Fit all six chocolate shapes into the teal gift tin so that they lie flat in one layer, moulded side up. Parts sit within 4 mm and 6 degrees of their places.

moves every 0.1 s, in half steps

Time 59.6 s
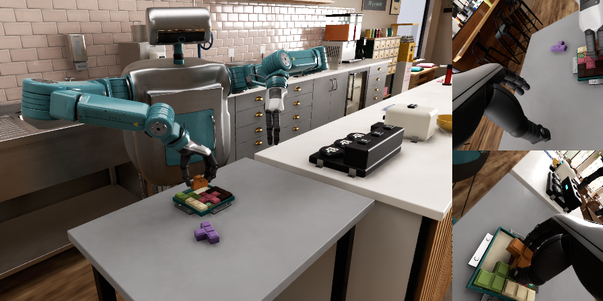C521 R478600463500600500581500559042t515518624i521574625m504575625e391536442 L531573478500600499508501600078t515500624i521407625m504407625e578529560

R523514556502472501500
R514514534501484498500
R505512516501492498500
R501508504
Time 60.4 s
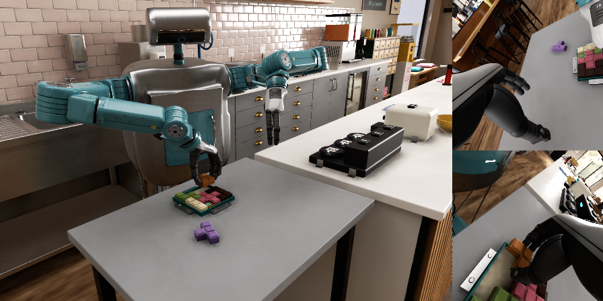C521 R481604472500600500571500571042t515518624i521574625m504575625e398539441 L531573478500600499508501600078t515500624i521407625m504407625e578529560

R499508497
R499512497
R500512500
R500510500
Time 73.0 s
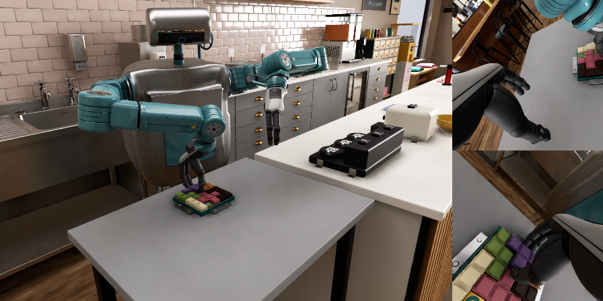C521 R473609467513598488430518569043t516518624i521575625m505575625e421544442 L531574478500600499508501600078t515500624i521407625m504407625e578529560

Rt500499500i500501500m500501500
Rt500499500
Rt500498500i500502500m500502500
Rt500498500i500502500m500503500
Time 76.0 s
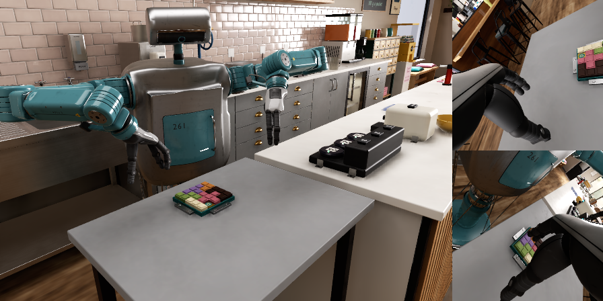C521 R446587446506600494555502584096t515488623i521605625m504606625e367540450 L531574478500600499508501600078t515500624i521407625m504407625e578529560

R458482467504558499500
R459482465504558499500
R460482468506558500500
R460480468506558500500
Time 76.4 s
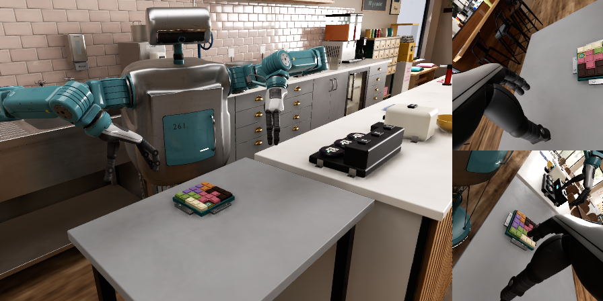C521 R436582438504600496587498549096t515488623i521605625m504606625e355542458 L531574478500600499508501600078t515500624i521407625m504407625e578529560

R460480468504558499500
R458482467504558501500
R458482467504558501500
R461482466504558501500
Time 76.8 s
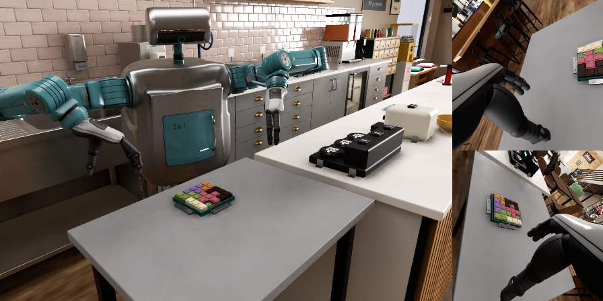C521 R427578431502600498600498508096t515488623i521605625m504606625e346544466 L531574478500600499508501600078t515500624i521407625m504407625e578529560

R460482468504558501500
R462482468503556503500
R463482471501552503500
R468486475501544503500
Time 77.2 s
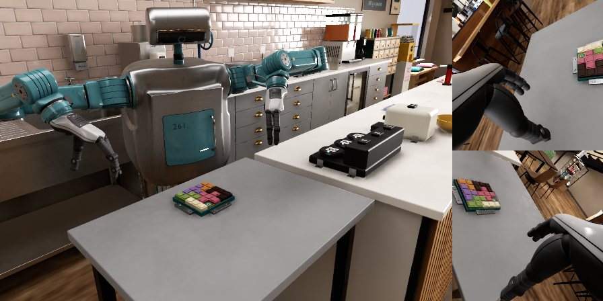C521 R419575424500600499595499469096t515488623i521605625m504606625e342545472 L531574478500600499508501600078t515500624i521407625m504407625e578529560

R480490483502530501500
R490496492502516501500
R497498497
hold
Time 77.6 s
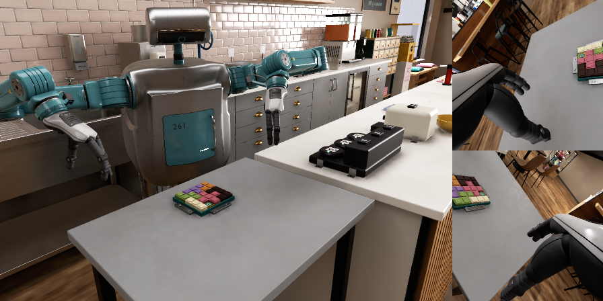C521 R417574423500600500591500459096t515488623i521605625m504606625e341546473 L531574478500600499508500600078t515500624i521407625m504407625e578529560

hold
R500500500
hold
hold
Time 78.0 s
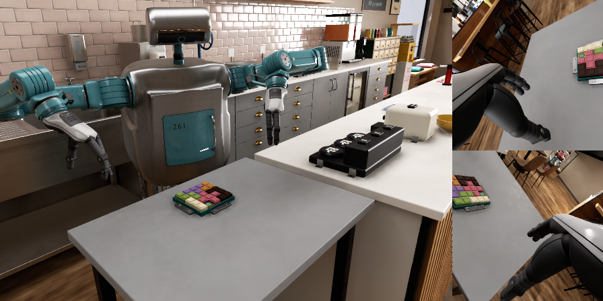C521 R417574423500600500591500459096t515488623i521605625m504606625e341546473 L531574478500600499508500600078t515500624i521407625m504407625e578529560

hold
hold
hold
hold
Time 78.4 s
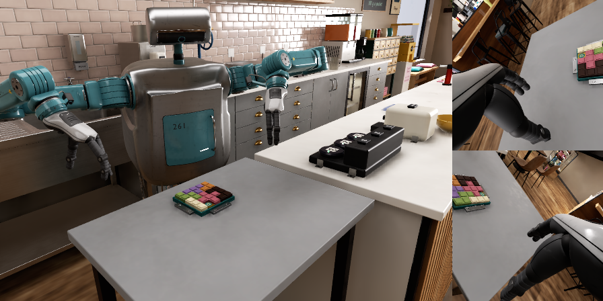C521 R417574423500600500591500459096t515488623i521605625m504606625e341546473 L531574478500600499508500600078t515500624i521407625m504407625e578529560

done
